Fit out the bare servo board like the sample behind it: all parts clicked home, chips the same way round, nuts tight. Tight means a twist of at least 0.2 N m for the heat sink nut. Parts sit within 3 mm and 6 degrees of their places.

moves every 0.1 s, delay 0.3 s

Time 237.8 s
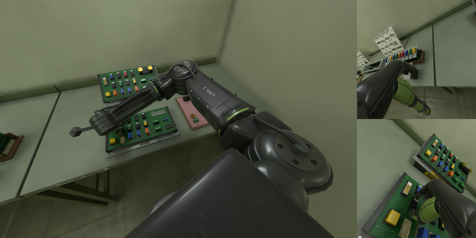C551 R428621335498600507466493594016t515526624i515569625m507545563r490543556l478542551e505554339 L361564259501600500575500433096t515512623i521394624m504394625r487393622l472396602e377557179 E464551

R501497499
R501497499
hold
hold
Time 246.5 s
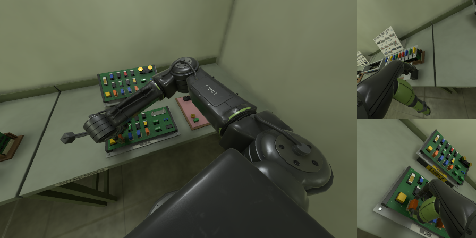C551 R433618321498600498466501594012t515527624i515564626m507545563r490543556l478542551e506552339 L361564259501600500575500433096t515512623i521394624m504394625r487393622l472396602e378557179 E464551

R501505499
R501506499
R501506499
hold
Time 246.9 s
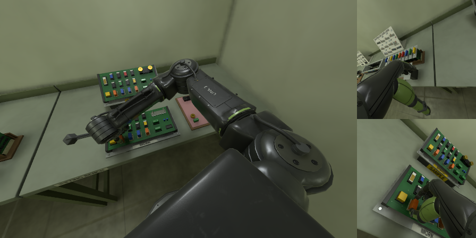C551 R433619321498600499467501594012t515527624i515564626m507545563r490543556l478542551e506553339 L361564259501600500575500433096t515512623i521394624m504394625r487393622l472396602e377557179 E464551

R501501499
R501496499
R501496499
hold
hold
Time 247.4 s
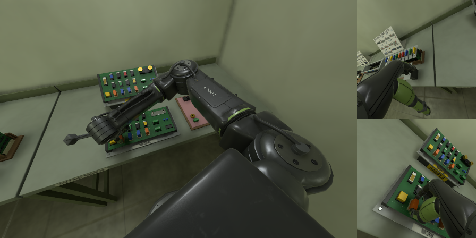C551 R433619321498600498467501594012t515527624i515564626m507545563r490543556l478542551e506553339 L361564259501600500575500433096t515512623i521394624m504394625r487393622l472396602e377557179 E464551

hold
R501498500t501509498i501490498
R501499500500500500500t500503499i500497499
R501498500t500499500i500501500e498496499
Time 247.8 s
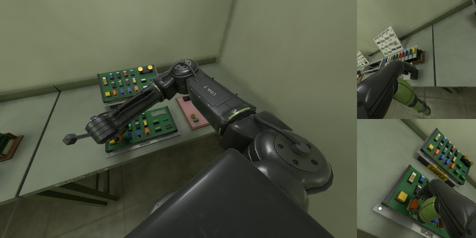C551 R433618321498600498467501594012t515527624i515565626m507545563r490543556l478542551e506553339 L361564259501600500575500433096t515512623i521394624m504394625r487393622l472396602e378557178 E464551

R502496500t500497500i500503500
R504486501500499500500t500495500i500505500
R510478505500498500500t500499500i500502500m500500502r500499502l500499501
R527480517500493500500t500493500i500507500m500499505r500498504l500498504
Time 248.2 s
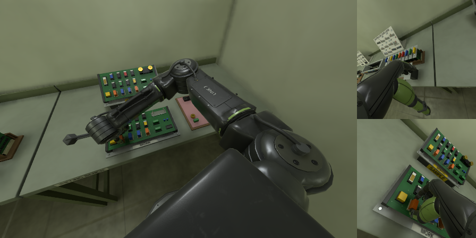C551 R433618321498600498466501594016t515525624i515567626m507545563r490543556l478542551e506552339 L361564259501600500575500433096t515512623i521394624m504394625r487393622l472396602e378557178 E464551

R543487529500487500500t500495500i500507499m499500506l500499503e559486520
R553493536500483500500i500505499m499500506r500499506l501499505
R555497537500481500500m500499505r500499505
R555499535501479500500t501500500m500499504r500499504l500500503
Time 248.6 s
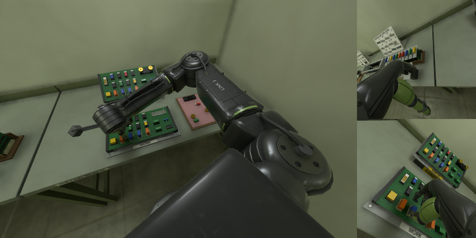C551 R444611328499600499456501590025t514519624i515574626m507545568r490541559l478540554e522547345 L361565259501600500575500433096t515512623i521394624m504394625r487393622l472396602e378557178 E464551

R554499535501477501500m500499503r500500502l500500502e585498489
R554499535500476501500r500500502e582498480
R553499535500477500500e571502475
R549498533501478500500l501500501e556502474
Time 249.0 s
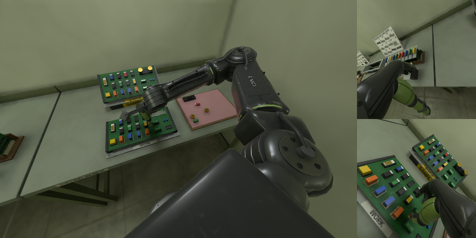C551 R467610344499600500430499572026t515518624i515575625m506544573r490540564l478540558e558546345 L361564259501600500575500433096t515512623i521394624m504394625r487393622l472396602e377557178 E464551

R544500530501480500500
R541499529501481501500l500499501
R542499529501481501500
R543499529501481501500
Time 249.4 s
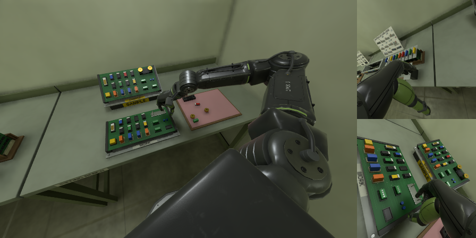C551 R488611358499600500411499546026t515518624i515575625m506543574r490540566l479540559e584547334 L361564259501600500575500433096t515512623i521394624m504394625r487393622l472396602e377557178 E464551

R547500530500481500500
R550500532500480500500
R550503534501481501500
R549507533501483501500
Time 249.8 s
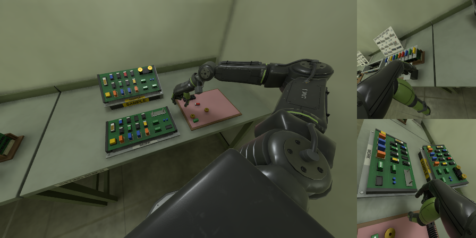C551 R508611372498600500402498520026t515519624i515576625m506543574r490540566l478539560e593550327 L361564259501600500575500433096t515512623i521394624m504394625r487393622l472396602e377557178 E464551

R536514524500487500500
R518519513500493500500e491501508
R507515504501497499500e495500505
Re498500503
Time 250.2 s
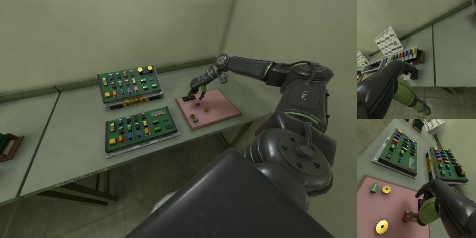C551 R528614385496600499400496495026t515518624i515576625m506543574r490540566l478539560e592552328 L361564259500600500575500433096t515512623i521394624m504394625r487393622l472396602e377557178 E464551

hold
hold
R500507499500501500500
R501516500
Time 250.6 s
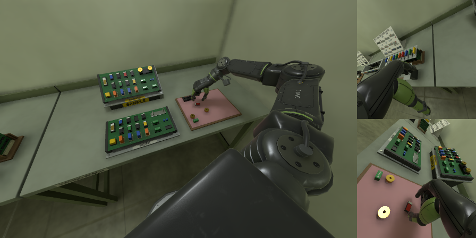C551 R530618386497600500400497492026t515518624i515576625m506543574r490540566l478539560e590552329 L361564259501600500575500433096t515512623i521394624m504394625r487393622l472396602e377557178 E464551

R501518500500501500500t500505500i500496500m500500499l501500499
R500516499m500500501l501500500
R500510498t500505500i500496500m500500501
R500504499t500504500i500496500
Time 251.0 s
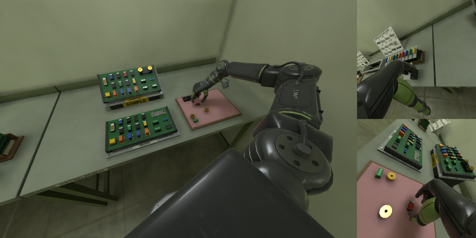C551 R530624387497600499400497494024t515520624i515575625m506543574r490540566l478539559e589553330 L361564259501600500575500433096t515512623i521394624m504394625r487393622l472396602e377557178 E464551

Ri500496500
Rt500504500i500496500
Rt500505500i500496500
Ri500495500
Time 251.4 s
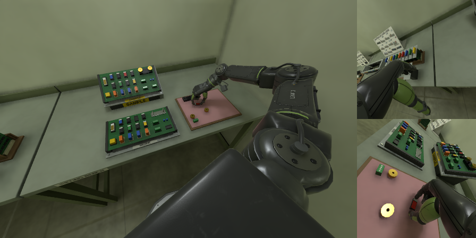C551 R530626387497600500400497494018t515523625i515570625m506543574r490540566l479539559e589554331 L361564259501600500575500433096t515512623i521394624m504394625r487393622l472396602e377557178 E464551

Rt500504499i500498499
R500500499t500508498i501494498m500500498r500500498l500501498
R500496499t500511498i501492498m500500497r500500497l500500497
R500485499m500500497r500500497l501500497
R497473498500501501500t501510498m500500497r500500497l501500497
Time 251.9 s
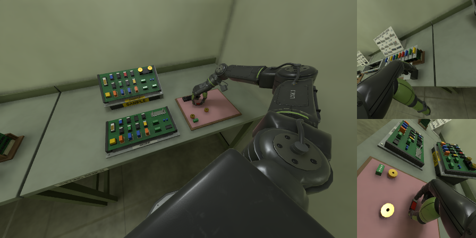C551 R530626387498600500400498494016t515524624i515567625m506543573r490540565l479539558e589554331 L361564259501600500575500433096t515512623i521394624m504394625r487393622l472396602e377557178 E464551

R483466492500506500500t501509498i501491498m500500497r500500497
R467466486500513500500m500500497r500500497l500500498
R453476481500519500500m500500497r500500497l500500498
R446488479500522500500e495492504 Le500500499
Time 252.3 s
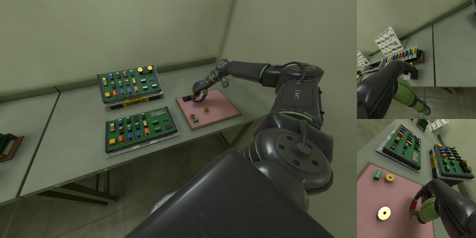C551 R524615385497600500400497501015t515526624i515568625m506543569r490540561l479539555e591552328 L361564259501600500575500433096t515512623i521394624m504394625r487393622l472396602e377557178 E464551

R448496480500522500500m500500497r500501498l500501498e489490508
R453498482500521500500
R457499483499520501500m500500497r500501498
R459499483500520501500
